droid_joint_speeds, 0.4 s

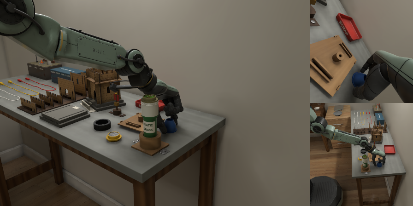R joints 7 27 43 -15 -30 -10, 728 -115 21, 3 -34 -94, 99 11 0, 34, tips 19 20 149, 20 92 150, 8 53 87, -13 48 77. Torso joints 826. Base. Camera 34 -608 405, 74 58 -34, 62 -79 -1

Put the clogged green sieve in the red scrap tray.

[0.03, -0.16, 0.53, 0.23, -0.35, -0.31, 0.71, 0.000, 0.000, 0.000, 0.000, 0.000, 0.000, -0.001, 0.000, 0.002, 0.000, -0.001, 0.002, 0.000, 0.000, 0.000, 0.000]
